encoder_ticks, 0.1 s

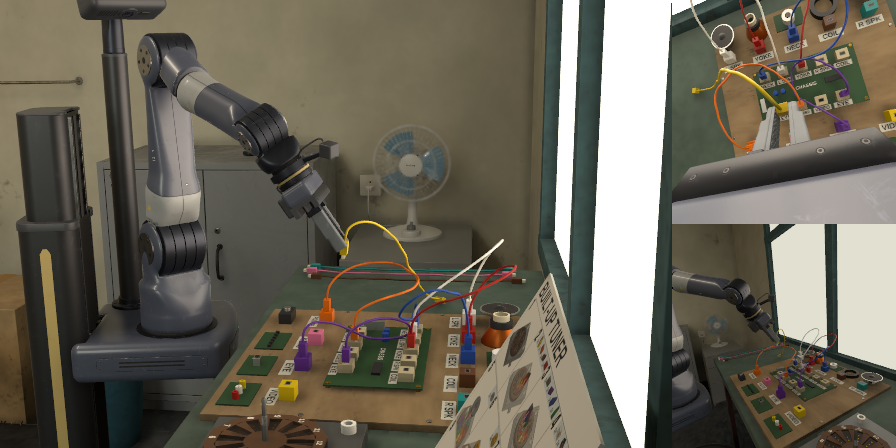R joints 54 9 95 29 55 -56, 384 -301 977, 55 -9 -83, -18 -98 -1, 15. Torso joints 353. Base. Camera 334 -1703 1317, 3 98 -22, 100 -4 -2
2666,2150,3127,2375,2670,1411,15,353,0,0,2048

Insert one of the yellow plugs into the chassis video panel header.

2729,2232,3116,2484,2612,1264,0,353,0,0,2048
